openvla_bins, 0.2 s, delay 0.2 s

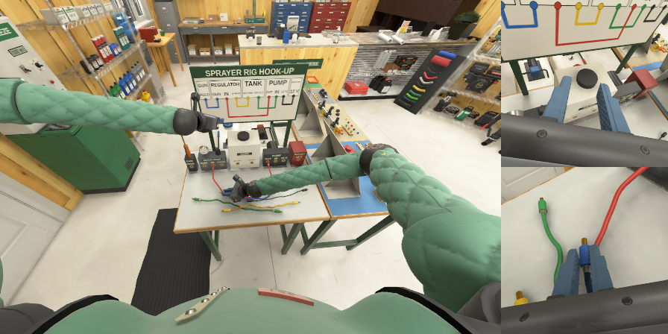R -143 144 938, -81 17 56, 29 -72 63, 15. L -146 -209 735, 36 -29 89, 91 30 -27, 34. Base. Head -1 48. Camera 833, 0 -66 -75

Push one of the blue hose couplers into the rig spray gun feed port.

109 114 123 128 145 147 1 128 128 128 128 128 128 78 128 128 128 128 128
